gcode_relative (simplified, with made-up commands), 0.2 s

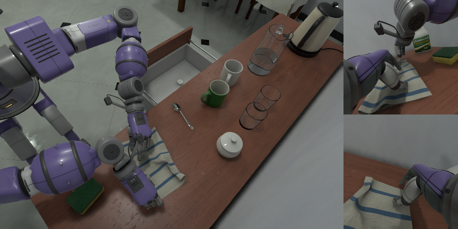R 650 189 862, 26 24 -94, 95 -24 20, 30, tips 16 16 124, 15 77 125, 7 44 74, -10 40 66. L 501 229 867, 34 -42 -84, -88 17 -44, 25, tips 16 -20 124, 15 -77 125, 6 -44 74, -10 -41 65. Camera 728 101 1545, -32 41 -85, 70 71 8

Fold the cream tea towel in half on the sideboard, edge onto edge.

T1 G91 G1 X3.8 Y-0.7 Z0.1 A0.0 B0.0 C0.0 S28.4
T2 G91 G1 X-1.7 Y0.4 Z0.1 A0.0 B0.0 C0.0 S32.7
T2 M100 (thumb) -1.0 1.6 -0.4
